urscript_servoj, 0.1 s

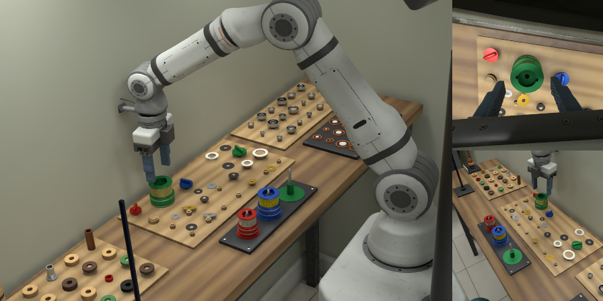R joints -10 30 93 0 57 0, 617 95 98, 1 0 -100, 17 -99 0, 66. Torso joints 370. Camera -362 1234 994, 49 -71 -50, -84 -53 -7
servoj([-0.1702, 0.5196, 1.6187, -0.0044, 0.9955, 0.0009])
rq_move(103)
set_torso([0.370])

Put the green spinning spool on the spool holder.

servoj([-0.1716, 0.5409, 1.6400, -0.0044, 0.9536, 0.0020])
